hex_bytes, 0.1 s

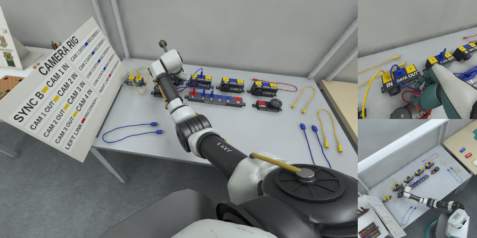R -24 537 676, -43 87 27, 78 21 59, 9, tips 15 30 124, 15 64 125, 7 43 74, -10 40 66, -21 39 59. Base. Head -29 50. Camera 1403, 2 80 60, 100 -3 0

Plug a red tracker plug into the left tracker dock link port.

7D47F8850800800800E7E800800800800800800800800800800800800800800800800800800800800
